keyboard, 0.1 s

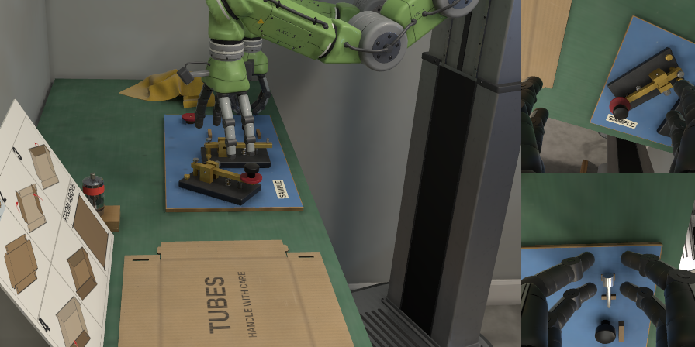R 1 666 1782, 0 100 0, 99 0 12, 25, tips 18 -21 147, 18 21 146, -18 20 147, -18 -21 147. L -39 538 1290, 0 100 0, -45 0 89, 126, tips 18 74 147, 18 -74 147, -18 -74 147, -18 74 147. Base. Camera 705, 2 43 90, 100 -5 0

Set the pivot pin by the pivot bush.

R> d1 f4
